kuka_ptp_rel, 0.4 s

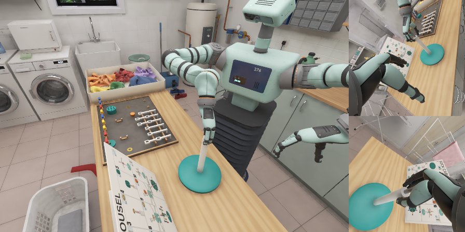R joints 93 36 -72 91 92 -74 60, 522 41 222, 0 -2 -100, 77 64 -1, 30, tips 12 18 105, 18 60 105, 3 61 106. L joints -65 138 73 78 164 -72 -31, 503 295 309, 1 1 -100, -47 88 0, 81, tips 13 10 103, 18 -89 104, 3 -90 105. Torso joints 310. Base. Camera 935 231 647, -61 -51 -60, -66 75 2

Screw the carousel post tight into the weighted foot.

R: PTP_REL {A1 -5.55, A2 -7.49, A3 12.45, A4 -21.26, A5 33.01, A6 -12.28, A7 -66.08}
R: GRIP(30.3)
R: SET_thumb({thumb_x 0.9, thumb_y 0.1, thumb_z 0.0})
L: PTP_REL {A1 0.00, A2 -0.05, A3 0.00, A4 0.03, A5 0.00, A6 0.00, A7 -0.02}
